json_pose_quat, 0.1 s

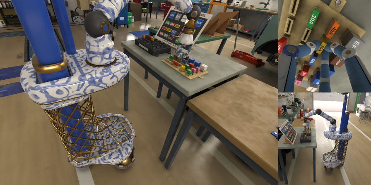R 560 -99 894, -1 0 -100, 100 1 -1, 6, tips 0 -18 147, 6 4 147, -6 4 148. Base. Camera -129 -655 1254, 44 64 -63, 85 -52 7
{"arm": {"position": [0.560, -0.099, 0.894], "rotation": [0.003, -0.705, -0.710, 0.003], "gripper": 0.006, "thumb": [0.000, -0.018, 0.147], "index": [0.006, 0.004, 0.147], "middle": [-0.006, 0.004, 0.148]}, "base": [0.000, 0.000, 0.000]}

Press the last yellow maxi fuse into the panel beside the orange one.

{"arm": {"position": [0.559, -0.099, 0.894], "gripper": 0.024, "thumb": [0.000, 0.010, 0.129], "index": [-0.027, -0.015, 0.115], "middle": [0.027, -0.015, 0.116]}}
